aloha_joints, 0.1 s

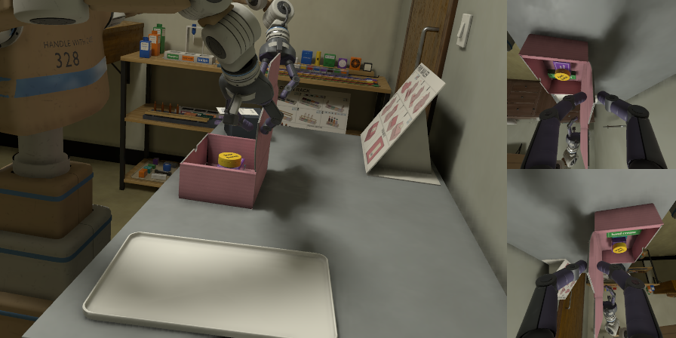R joints 110 37 -103 75 -52 37 -23, 527 -162 967, 14 66 -74, -98 21 0, 14, tips 0 -15 146, 0 16 146. L joints 116 37 -114 78 -41 41 -17, 527 169 968, 14 -65 -75, 98 21 0, 15, tips 0 17 146, 0 -15 147. Torso joints 406. Base. Camera 641 -1088 1212, -11 94 -33, 98 15 10
[2.021, 0.640, -1.996, 1.356, -0.721, 0.712, -0.299, 0.12, 0.000, 0.017, 0.146, 0.000, -0.015, 0.147, 1.922, 0.637, -1.793, 1.316, -0.904, 0.646, -0.400, 0.11, 0.000, -0.015, 0.146, 0.000, 0.016, 0.146, 0.406, 0.000, 0.000, 0.000]

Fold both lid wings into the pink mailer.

[2.020, 0.664, -1.980, 1.407, -0.718, 0.663, -0.277, 0.06, 0.000, 0.013, 0.146, 0.000, -0.010, 0.147, 1.917, 0.656, -1.776, 1.362, -0.900, 0.603, -0.370, 0.06, 0.000, -0.011, 0.146, 0.000, 0.011, 0.146, 0.406, 0.000, 0.000, 0.000]
